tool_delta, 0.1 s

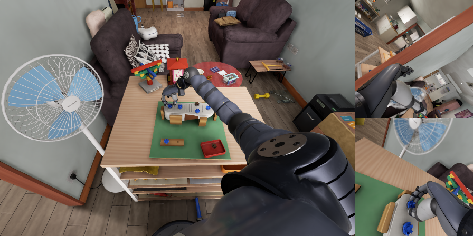R -40 571 601, 1 100 0, -96 1 28, 17, tips 14 31 125, 24 63 125, 6 63 125, -10 43 56, -22 42 51. L -581 175 -5, 36 -13 93, 93 -3 -36, 96, tips 15 12 123, 21 -106 124, 4 -106 125, -13 -107 122, -28 -104 102. Base. Head -37 49. Camera 1467, 0 75 66, 100 0 0

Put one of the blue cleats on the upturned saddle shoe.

R500500502499501551485t502513497i499495499m501493498r500500500l500500500 L500500500 B500500500 E500500
